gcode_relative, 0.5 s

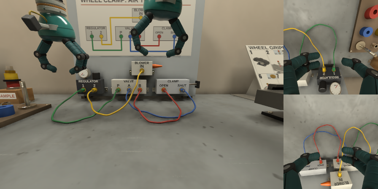R 508 -41 176, 16 7 -98, -2 100 7, 49, tips 0 -34 130, 12 33 131, -12 33 132. L 535 237 132, 17 6 -98, 3 100 7, 49, tips 0 34 130, 12 -33 132, -12 -33 132. Base. Head 0 12. Camera 192 0 136, 98 0 -21, 0 -100 0

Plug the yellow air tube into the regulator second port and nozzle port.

T1 G91 G1 X-23.8 Y-6.7 Z-0.3 A-2.8 B-1.0 C-0.6 S49.7
T2 G91 G1 X-51.8 Y20.6 Z22.3 A-3.4 B-1.4 C1.2 S49.4
